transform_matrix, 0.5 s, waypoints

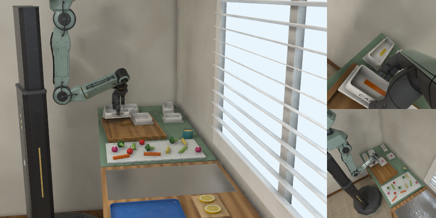R 379 52 76, 0 0 -100, 24 97 0, 57, tips 20 17 149, 31 93 150, 9 93 150, -14 52 68. Base. Camera -500 -2372 743, 43 87 -25, 90 -44 0
matrix: -0.972 0.236 0.004 0.379 0.236 0.972 0.003 0.052 -0.003 0.004 -1.000 0.076; gripper: 0.057; thumb: 0.020 0.017 0.149; index: 0.031 0.093 0.150; middle: 0.009 0.093 0.150; ring: -0.014 0.052 0.068
base: 0.000 0.000 0.000

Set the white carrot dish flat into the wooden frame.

matrix: -0.972 0.236 0.000 0.379 0.236 0.972 -0.001 0.051 0.000 -0.001 -1.000 0.068; gripper: 0.042; thumb: 0.021 0.033 0.147; index: 0.031 0.085 0.149; middle: 0.008 0.085 0.148
